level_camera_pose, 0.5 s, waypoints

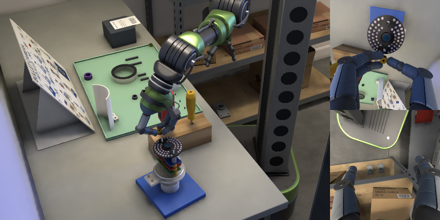R 210 1246 1881, -6 99 -15, -91 -12 -39, 126, tips 0 -75 146, 12 74 147, -12 74 147. L -54 849 941, 0 100 -1, -82 0 -57, 6, tips 0 12 129, 12 -11 130, -12 -11 130. Base. Camera 1902, -3 63 77, 100 4 0
R553811720494599485409488461126t500500500i500500500m500500500 L487712485500600499418500443006t500500500i500500500m500500500 B500500500

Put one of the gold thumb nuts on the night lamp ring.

R552812720 L488715482500600497418498443004t500499500i500501500m500501500
